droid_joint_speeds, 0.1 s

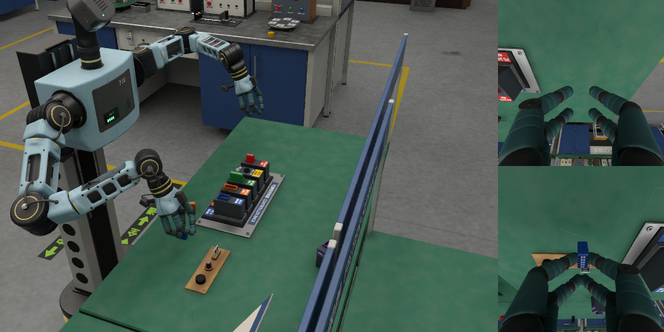R joints 27 54 -27 121 51 -92 -52, 487 -263 85, 39 3 -92, -5 100 1, 7, tips 19 -9 129, 19 14 130, -19 5 130, -19 -4 130. L joints 103 90 -98 125 -102 76 130, 454 361 161, 40 2 -91, -5 100 0, 21, tips 19 19 131, 19 -19 131, -19 -19 131, -19 19 131. Torso joints 647. Base. Camera 1017 -1133 939, -31 78 -54, 93 36 -1

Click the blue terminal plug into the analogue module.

[0.61, -0.71, -0.47, -0.24, -0.28, -0.46, 0.29, 1.00, 0.000, 0.000, 0.000, 0.000, 0.000, 0.000, 0.000, 0.000, 0.000, 0.000, 0.000, 0.000, 0.00, 0.00, 0.00, 0.00, 0.00, 0.00, 0.00, 0.81, 0.000, 0.000, 0.000, 0.000, 0.000, 0.000, 0.000, 0.000, 0.000, 0.000, 0.000, 0.000, 0.000, 0.000, 0.000, 0.00]
